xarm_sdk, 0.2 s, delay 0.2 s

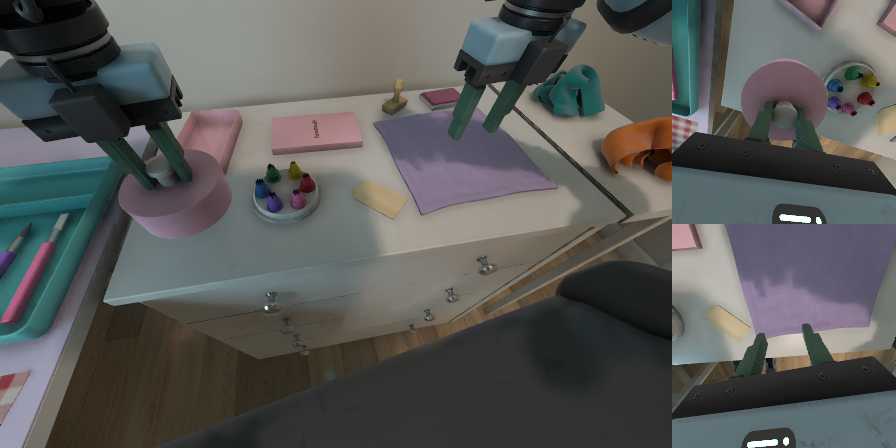R 470 -311 934, 1 1 -100, -1 -100 -1, 50. L 497 104 938, 1 0 -100, 0 -100 1, 30. Base. Head -18 55. Camera 228 -22 1143, 55 -18 -82, -31 -95 0
right.set_servo_cartesian([470.0, -310.9, 934.0, -179.5, -0.5, -0.6])
right.set_gripper_position(383)
left.set_servo_cartesian([497.1, 104.2, 937.7, 179.7, -0.3, 0.3])
left.set_gripper_position(235)
base.move(0.0, 0.0, 0.0)
head.move(-18.0, 55.0)

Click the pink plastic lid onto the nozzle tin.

right.set_servo_cartesian([470.1, -311.1, 933.9, -179.5, -0.5, -0.6])
left.set_servo_cartesian([507.4, 45.9, 942.3, 179.7, -0.3, 0.3])
left.set_gripper_position(2)
